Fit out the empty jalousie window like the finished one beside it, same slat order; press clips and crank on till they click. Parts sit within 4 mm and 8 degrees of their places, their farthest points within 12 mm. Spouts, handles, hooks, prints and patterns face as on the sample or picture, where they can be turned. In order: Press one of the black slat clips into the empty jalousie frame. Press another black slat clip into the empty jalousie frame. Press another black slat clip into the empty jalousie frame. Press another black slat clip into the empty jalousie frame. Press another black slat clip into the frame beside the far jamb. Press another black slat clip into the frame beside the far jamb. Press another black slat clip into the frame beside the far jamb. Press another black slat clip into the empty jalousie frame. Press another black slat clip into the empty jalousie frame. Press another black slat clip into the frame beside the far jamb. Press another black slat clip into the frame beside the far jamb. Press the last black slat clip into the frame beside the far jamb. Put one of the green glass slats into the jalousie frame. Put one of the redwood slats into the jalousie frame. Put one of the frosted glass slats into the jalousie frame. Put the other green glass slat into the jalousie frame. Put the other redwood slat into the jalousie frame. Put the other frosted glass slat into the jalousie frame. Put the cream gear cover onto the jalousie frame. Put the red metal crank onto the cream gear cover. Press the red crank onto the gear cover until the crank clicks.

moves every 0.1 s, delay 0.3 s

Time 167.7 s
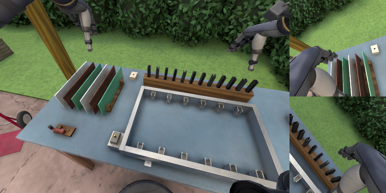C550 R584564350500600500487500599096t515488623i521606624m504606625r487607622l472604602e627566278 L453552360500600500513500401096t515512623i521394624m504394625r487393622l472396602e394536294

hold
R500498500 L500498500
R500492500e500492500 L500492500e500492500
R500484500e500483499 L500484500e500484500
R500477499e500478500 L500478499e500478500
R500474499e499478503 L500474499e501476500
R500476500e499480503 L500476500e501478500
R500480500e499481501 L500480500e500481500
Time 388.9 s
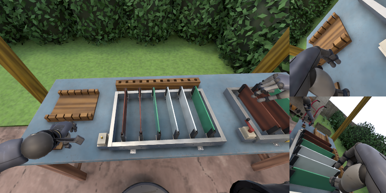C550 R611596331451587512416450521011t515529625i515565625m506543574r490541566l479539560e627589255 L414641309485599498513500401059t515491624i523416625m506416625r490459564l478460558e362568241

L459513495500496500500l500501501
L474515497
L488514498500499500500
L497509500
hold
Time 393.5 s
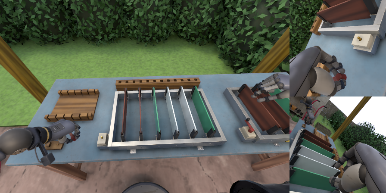C550 R611596331452587512416450521011t515529625i515565625m506543574r490541566l479539560e627589255 L420639309489599509438500421011t516470624i524445626m506442626r490458556l478458551e360560231

L534494504500523499500
L530497504500520499500
L524503503500516500500
L517508501500512500500
L509510500500508500500
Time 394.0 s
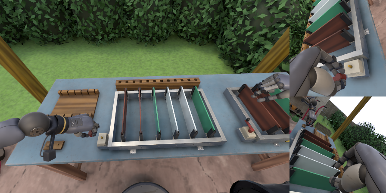C550 R611596331452587512416450521011t515529625i515565625m506543574r490541566l479539560e627589255 L438635311494599513410500456011t516470624i524445626m506442625r490457556l478458551e362563246

L504509500500505500500
L501505500500503500500
hold
hold
L500501499501499499500
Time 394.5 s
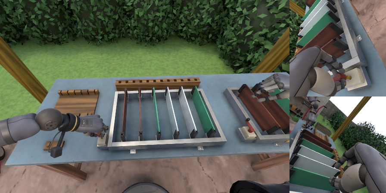C550 R611596331451587512416450521011t515529625i515565625m506543574r490541566l479539560e627589255 L446639312497599513403500476011t516470624i524445626m506442625r490457556l478458551e365566255

L501503499502499499500
L501504498502499500500
L501504499502500500500
L501504500501500500500
L500505500
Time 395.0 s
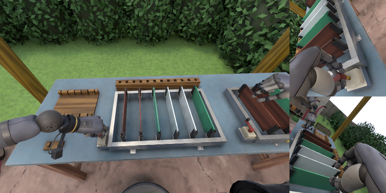C550 R611596331451587512416450521011t515529625i515565625m506543574r490541566l479539560e627589255 L447640312497599515403501477011t516470624i524445626m506442625r490457556l478458551e365567255

L500506500
L500507500
L500507500
L500507500
L500505500
